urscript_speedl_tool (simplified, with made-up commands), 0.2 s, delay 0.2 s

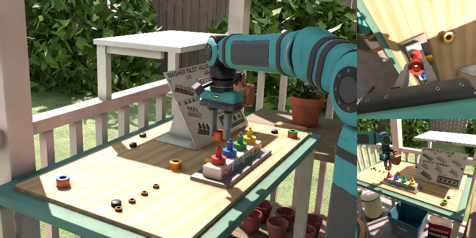R 122 374 1182, 0 100 -1, -77 1 64, 34. Base. Camera 517, 1 27 96, 100 -2 0

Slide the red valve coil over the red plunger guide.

speedl(in_tool([-0.002, -0.003, 0.031, 0.00, 0.00, 0.00]), a=5)
rq_move(183)
set_base([0.000, 0.000, 0.00])
